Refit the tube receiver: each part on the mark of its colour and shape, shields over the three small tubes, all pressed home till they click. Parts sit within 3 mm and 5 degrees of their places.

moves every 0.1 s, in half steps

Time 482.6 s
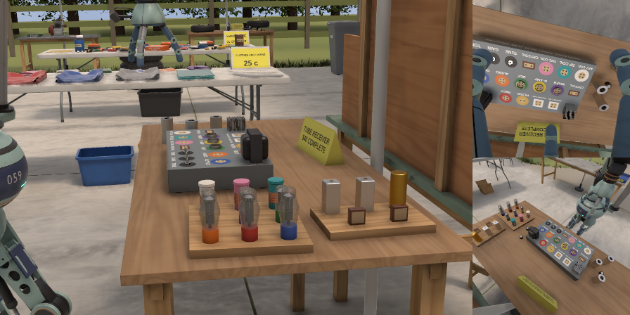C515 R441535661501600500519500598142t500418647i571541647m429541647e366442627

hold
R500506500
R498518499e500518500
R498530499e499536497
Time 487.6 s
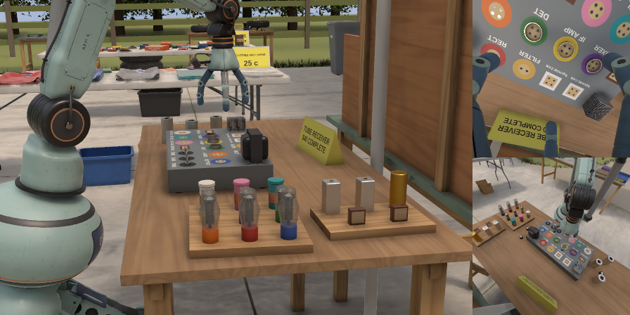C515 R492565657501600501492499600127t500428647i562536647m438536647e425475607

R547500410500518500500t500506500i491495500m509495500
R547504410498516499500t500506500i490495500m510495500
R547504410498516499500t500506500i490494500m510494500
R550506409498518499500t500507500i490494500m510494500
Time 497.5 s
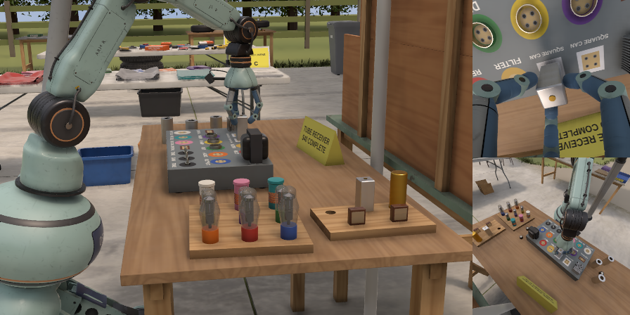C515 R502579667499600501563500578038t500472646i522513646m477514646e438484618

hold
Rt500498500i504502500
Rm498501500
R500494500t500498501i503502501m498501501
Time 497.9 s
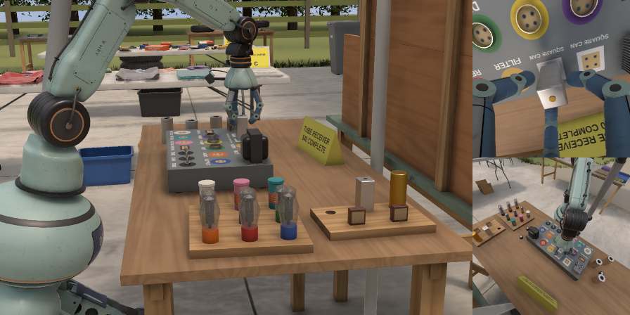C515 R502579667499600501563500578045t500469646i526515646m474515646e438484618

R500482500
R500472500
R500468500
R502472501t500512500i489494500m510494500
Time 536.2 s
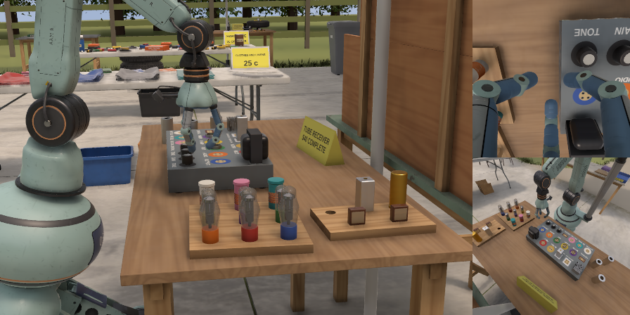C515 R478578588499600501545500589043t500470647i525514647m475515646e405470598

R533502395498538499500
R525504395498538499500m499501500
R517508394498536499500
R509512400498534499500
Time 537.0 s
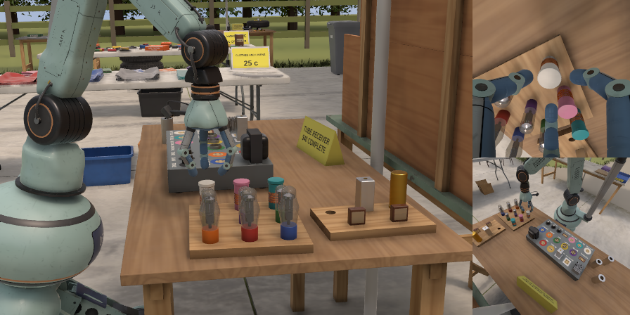C515 R483583553499600501577500563052t500467647i530517647m471517646e422473592

hold
hold
R501512498
R499526497498500499500t500505500i496498500m504498500
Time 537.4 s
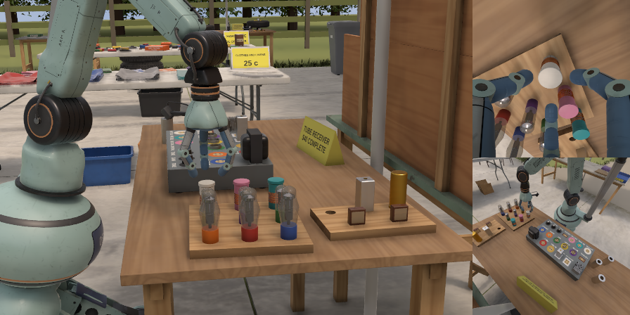C515 R483584552500600500577500563052t500467647i530517647m471517646e422473591

R499532497
R498534499t500505500i496498500m504498500
R500534500t500501500i499499500m501499500
R500528500t500504499i495497499m505497499
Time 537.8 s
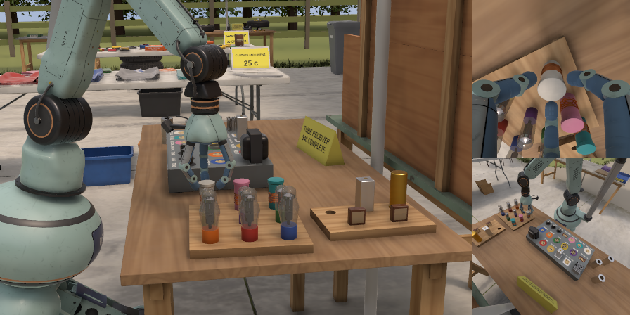C515 R483591552500600499578501563043t500472647i526515647m474515646e426475590

R500516500t500501500i498499500m502498500
Rt500505498i494497498m505497498
Rt500499500i500500501m499500500
Rt500504501i497498501m503498501
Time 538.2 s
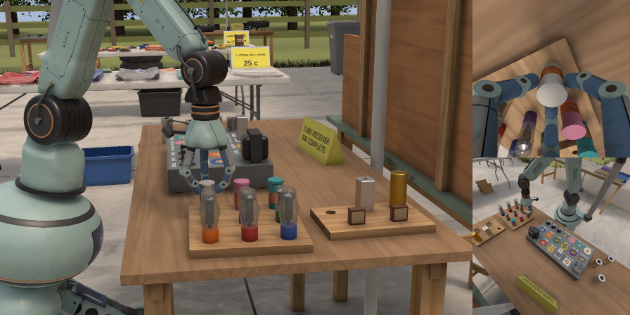C515 R483593552500600499578501563035t500474646i522513646m478513645e427475589

Rt500502501
Rt500504501i496497500
Rt500505500i495497500m504498500
Rt500506500i495497500m505497500
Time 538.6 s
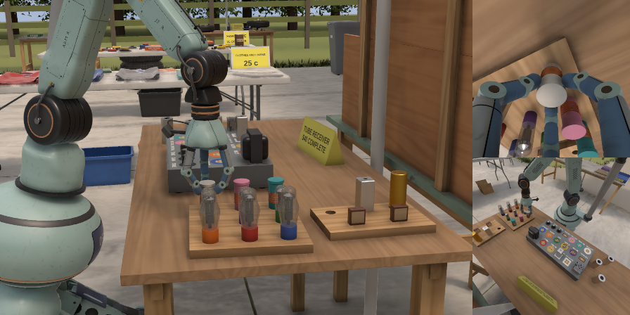C515 R483593552500600499578501563029t500478647i520511648m480511647e427475589

Rt500502499i498499499m501499499
Rt500506497i492495496m507496496
Rt500511495i486491492m513492493
Rt500514493i482489490m518490491
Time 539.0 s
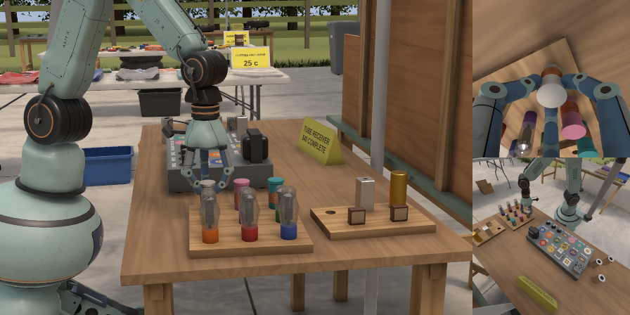C515 R483593552500600499578501563027t500479647i518511647m481511646e427475589

Rt500510496i488492494m512493495
hold
hold
R500484500
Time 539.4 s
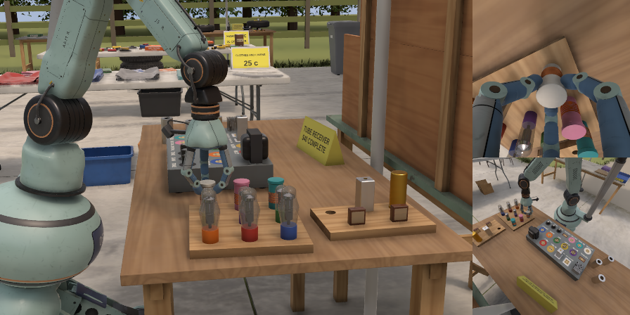C515 R483593552500600499578501563027t500479647i519511647m481511646e427475589

R501466503
R501450515
R503440530
R507444557
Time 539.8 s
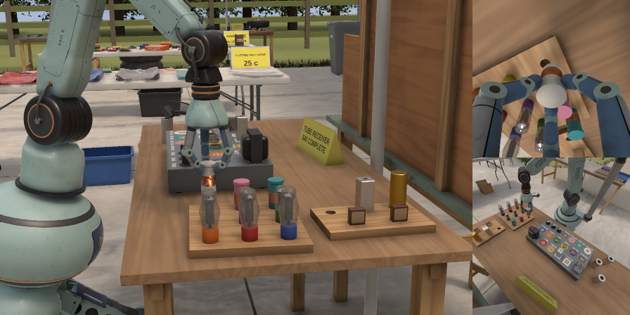C515 R484581557500600499578501563027t500479647i519511647m481511646e421473593

R509456578500498500500
R510470595i488493494
R508480599t500511495i486492493m514493493
R507488603t500512495i484491492m515492493
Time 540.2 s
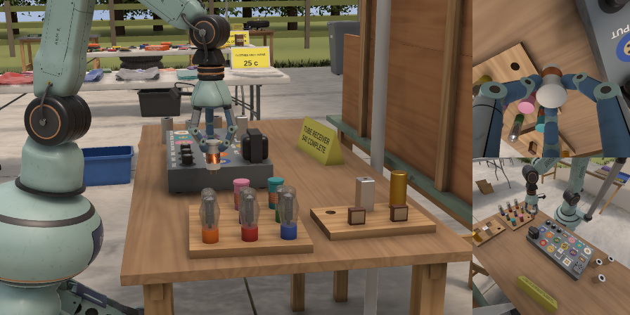C515 R486575577500600499577501564027t500479647i518511647m481511646e413471597

R503492604t500513494i483490491m517491491
R500494605
R497496602502498501500
R495496601
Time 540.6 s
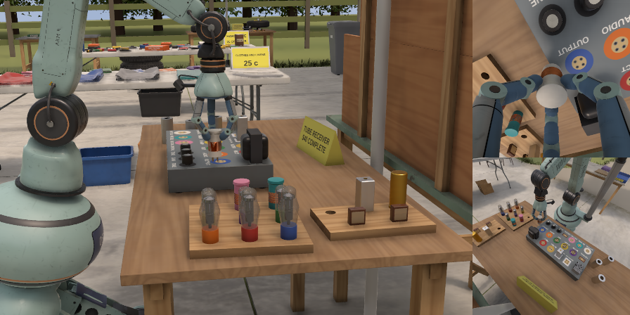C515 R486574600500600499577501564026t500480646i518511647m482511646e409470598

R494496605
R490496604
R487498601
R484496604502498501500
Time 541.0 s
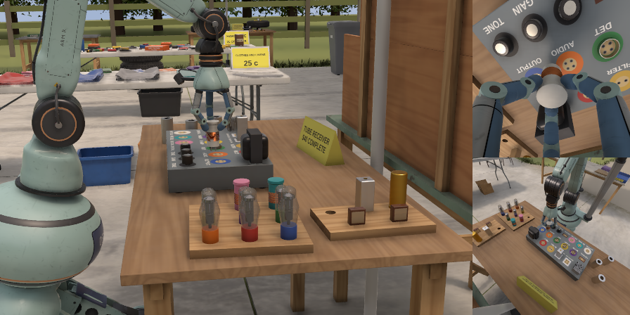C515 R484573622500600499576501565026t500480646i518511647m482511646e410470597

R482496603
R479498600
R476498602
R474496601502498501500
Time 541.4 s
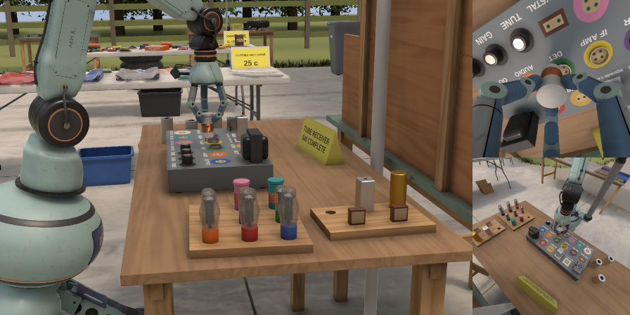C515 R479572644500600499576501565026t500480646i518511647m482511646e414471599

R472496600
R469498597
R464498600
R463498597500498500500
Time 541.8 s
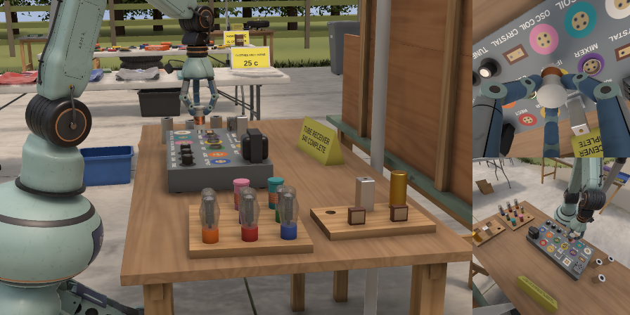C515 R472571666500600499575501566026t500480646i518511647m482511646e419473605

R461498595
R457500595
R456502593t500512495i484491492m514491493
R455510589t500513494i483490491m516490492
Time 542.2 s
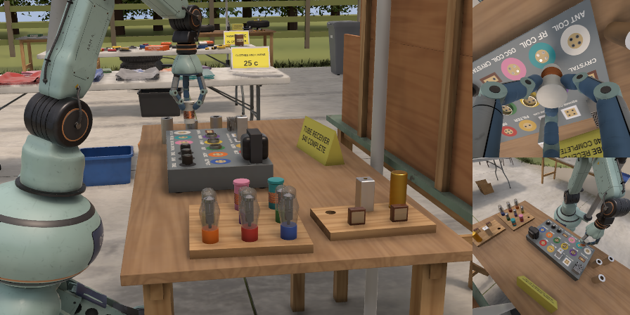C515 R462571686500600498575501566026t500480646i518511647m481511646e422476615

R459518577
R471524552
R485528529502498501500t500511495i485491492m514492493
R494518511t500509496i487492493m512493494
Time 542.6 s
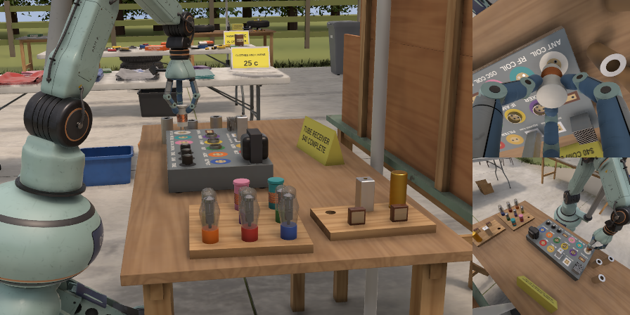C515 R457576696500600499574501567026t500480646i518511647m481511646e424479623

Ri488493494m511493495
R500500500
hold
hold
R500502500503500499500
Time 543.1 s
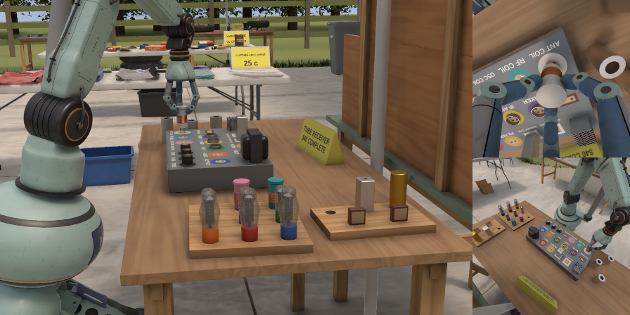C515 R457577696500600499574500567027t500479646i518511647m481511646e424479624

R497502501
R497504501
R499508502
R502512501
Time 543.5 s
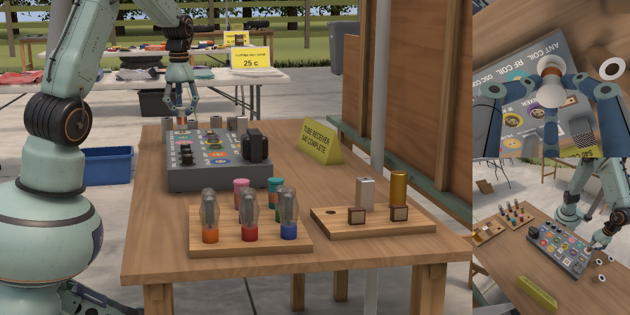C515 R457578696500600500574500567027t500479646i518511647m481511646e424479624

R500510500
R500510500
R500510500
R500510500
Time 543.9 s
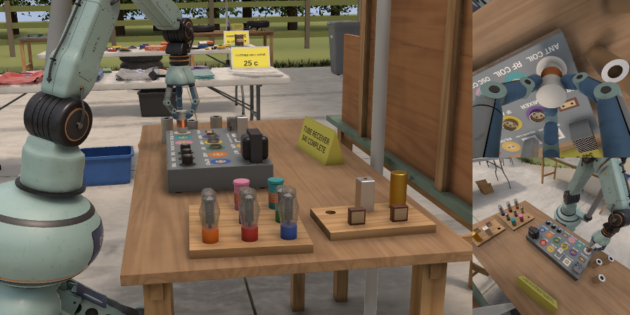C515 R457580696500600500574500567027t500479646i518511647m481511646e425479625

R500510500
hold
Rt500510496i487492494m513494494
Rt500511495i486491493m515493493
Rt500513495i484490492m516492492
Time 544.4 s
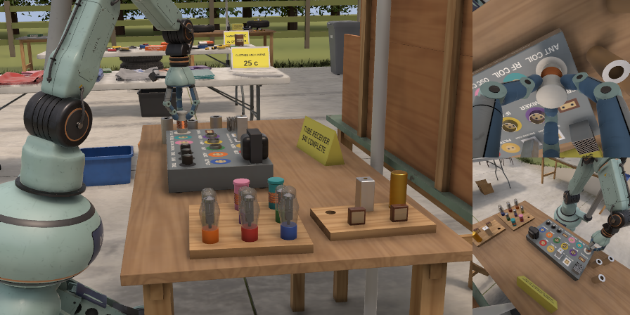C515 R457581696500600500574499567026t500479646i518511646m481511646e425480625

R500504500t500516493i480488489m521489489
R500508500t500525486i469482478m531483479
R500512500t500529483i465479472m535480473
R500516500
R500520500
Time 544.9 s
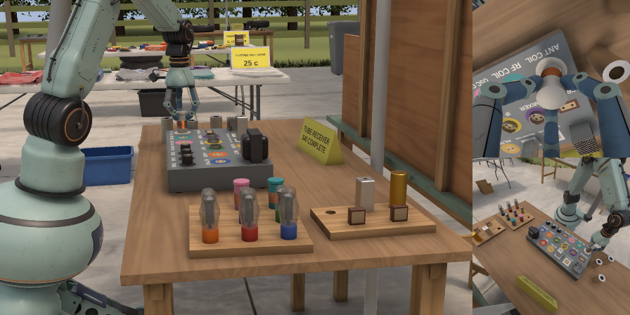C515 R457581696501600501574499567025t500480646i518510646m482511646e425480625

R500524500
R500526500
R500530500
R500532500
R500532500
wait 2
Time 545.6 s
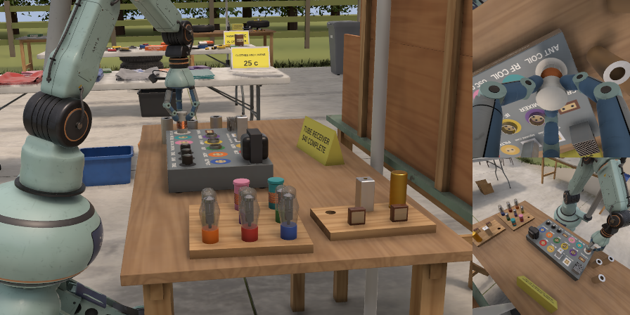C515 R457582696501600501574499567025t500481645i518510645m482511645e425480625

R500518500t500515493i481489490m519489490
R500506500t500501500i499500500m501500500
R500504500t500498500i501501500m499501500
R500504500t500496500i503502500m497502500
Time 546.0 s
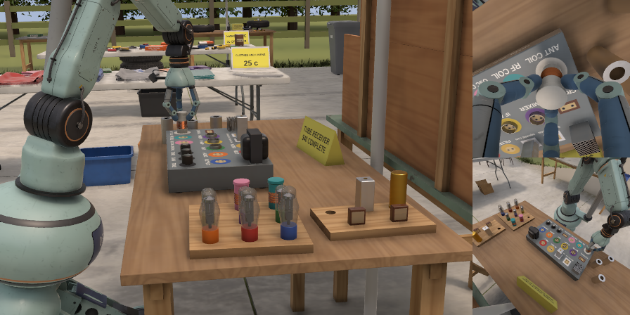C515 R457582696500600500574499567029t500478646i519511646m480512646e425480625

R500500500t500492500i506504500m494504500
R500490500t500491500i508504500m493504500
R500476500i506503501m495503501
R500462500t500497501
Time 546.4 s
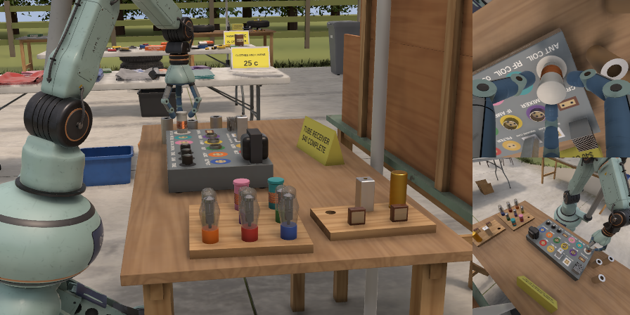C515 R457578696500600500574500567045t500469646i526515646m474515646e425479624

R500450500
R500444500
R500452500
R500464500
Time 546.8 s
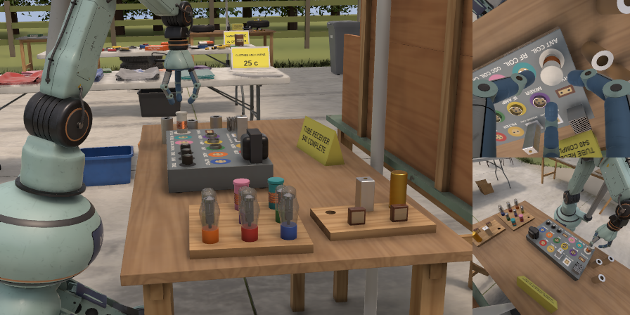C515 R457568696500600500574499567046t500469647i527515646m473516646e423477621

R500482500
hold
hold
B500500501
B502496509
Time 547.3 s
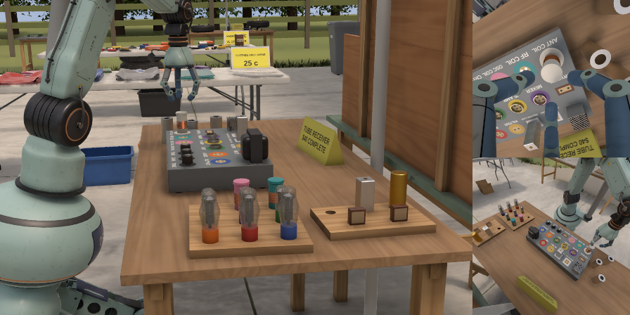C515 R456566697500600500574500567046t500469647i527515646m473516646e422477620

B506490523
B510483540
B514477554
B517472564
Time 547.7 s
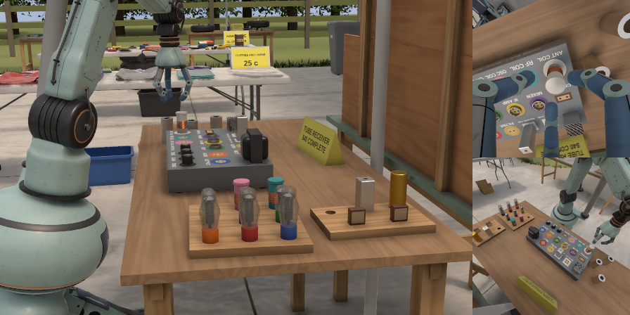C515 R449566696501600500565500576046t500469647i527515646m473516646e424477617

B519470569
B518471568
B517473565
B515477556
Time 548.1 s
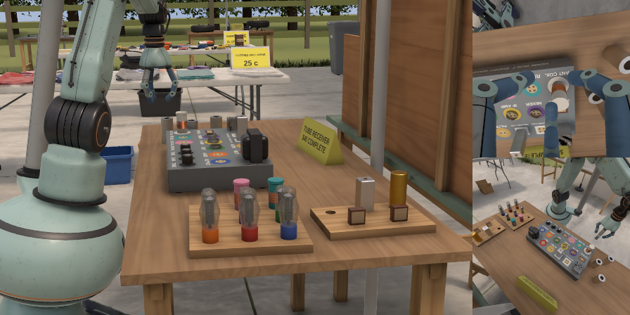C515 R438566692500600500548499587046t500469647i527515646m473516646e430477610

B512482544
B507488529
B503495512
hold
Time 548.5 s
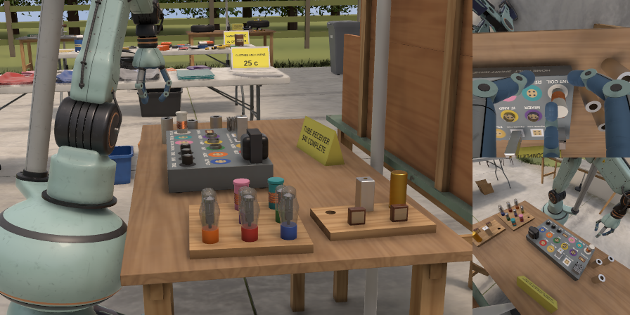C515 R434566690500600501542499591046t500469647i527515646m473516646e433477607

hold
hold
hold
R513490485500504500500
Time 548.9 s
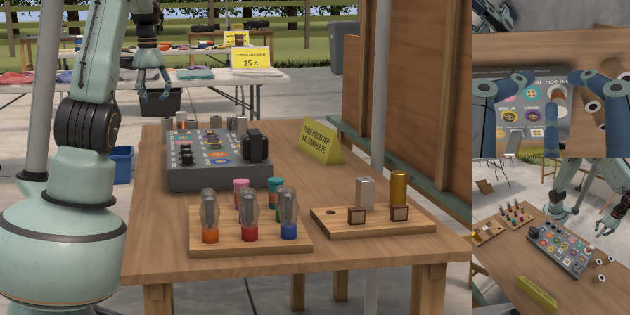C515 R435566690500600500542500591046t500469647i527515646m473516646e433477608

R528482471500508500500t500496500i503502500m496502500
R548484448500512500500
R564490432500516500500i503502500
R572496424500520500500
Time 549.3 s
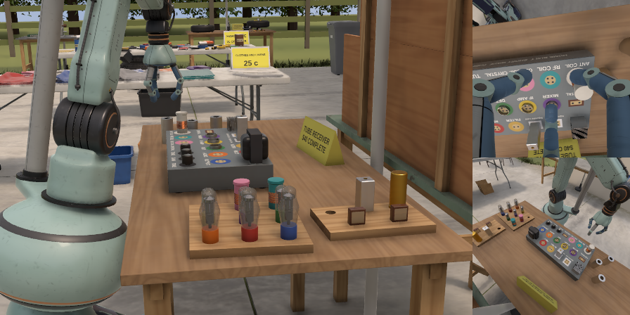C515 R446563678500600501552499586054t500465647i530517646m470518646e434474598

R575502421500520500500
R575504421498520499500
R575506421498520499500
R575506421498520499500
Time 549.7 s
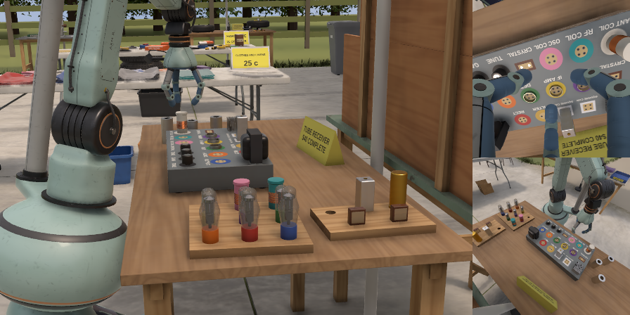C515 R462564661499600501564500577055t500465647i530517647m469518646e433471586

R574506421498520499500
R573506422499520497500
R575506423499520497500
R575506421498520499500
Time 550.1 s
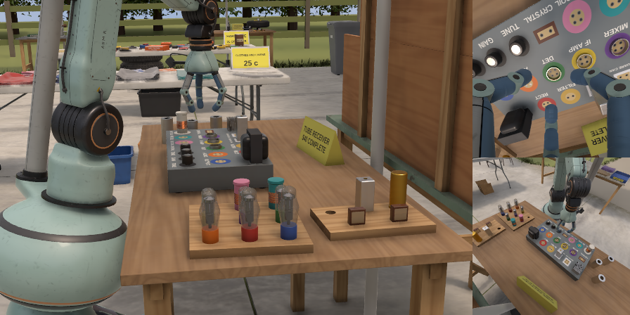C515 R478565644500600501575500566055t500465647i530517647m469518646e430470580

R577506422498520499500
R577508424498520499500
R575508423498520499500
R575506421499520497500
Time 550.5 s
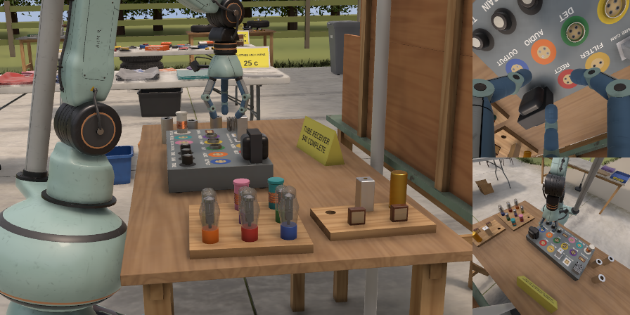C515 R495567627499600501584500554055t500465647i530517647m469518646e429470580

R577506422499520497500
R577506424498520499500
R577506424498520499500
R577508424498518499500
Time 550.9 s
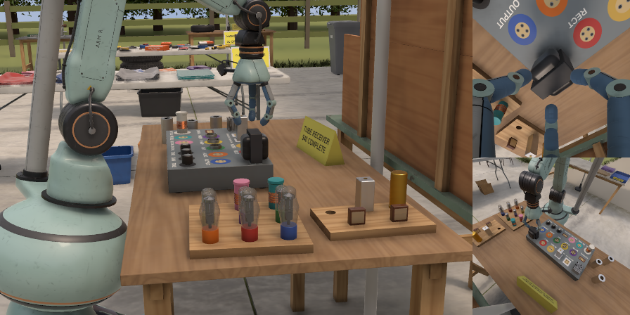C515 R511568610499600501591500541055t500465647i530517647m469518646e434471583

R577508422499518497500
R577506424499520497500
R577506422498520499500
R577508424498520499500
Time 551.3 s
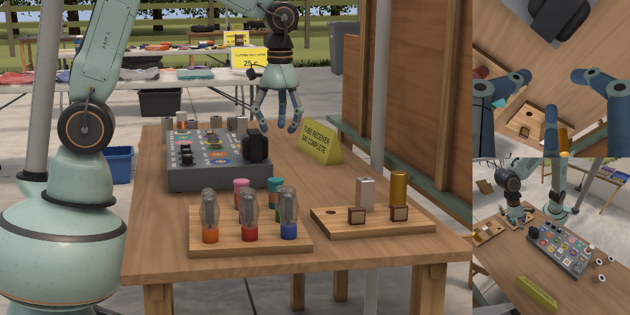C515 R527569592499600501596500528055t500465647i530517647m469518646e445474584

R577508422498520499500
R577506422498520499500
R577506422499520497500
R577508422499520497500
